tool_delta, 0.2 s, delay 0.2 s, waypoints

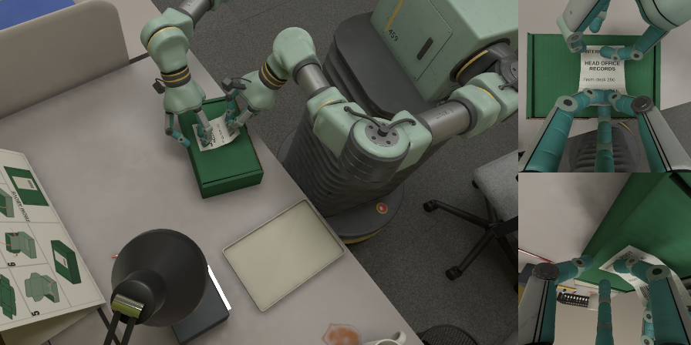R -41 821 484, 29 87 -41, 92 -13 36, 32, tips 0 -26 147, 17 13 144, -22 13 147. L 40 798 527, -46 87 -15, -70 -26 66, 0, tips 0 6 146, 6 -4 146, -8 -5 147. Base. Camera 1660, 12 89 44, 99 -13 0

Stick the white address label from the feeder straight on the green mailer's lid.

R503499503500500500512t500500500i519501505m500500500 L501500500500500500510t500507500i506497500m494497499 B500500500
